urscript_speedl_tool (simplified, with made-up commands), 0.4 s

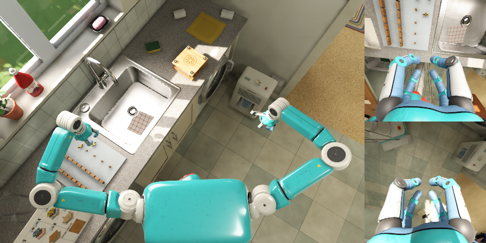R 396 1207 439, 0 100 0, 85 0 53, 26, tips 0 -20 123, 20 0 123, 0 20 123, -20 0 123. L -462 1093 340, 0 100 1, -32 -1 95, 31, tips 0 22 124, 22 0 123, 0 -22 123, -22 0 123. Base. Camera 1438, -2 93 35, 100 3 0

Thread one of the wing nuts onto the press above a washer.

right: speedl(in_tool([0.000, 0.000, 0.000, 0.00, 0.00, 0.00]), a=5)
right: rq_move(201)
right: set_thumb([0.000, 0.000, 0.000])
right: set_index([0.000, 0.000, 0.000])
right: set_middle([0.000, 0.000, 0.000])
right: set_ring([0.000, 0.000, 0.000])
left: speedl(in_tool([0.044, 0.079, 0.095, 0.00, 0.00, 0.00]), a=5)
left: rq_move(191)
left: set_thumb([0.000, 0.000, 0.000])
left: set_index([0.000, 0.000, 0.000])
left: set_middle([0.000, 0.000, 0.000])
left: set_ring([0.000, 0.000, 0.000])
set_base([-0.003, 0.000, 0.001])
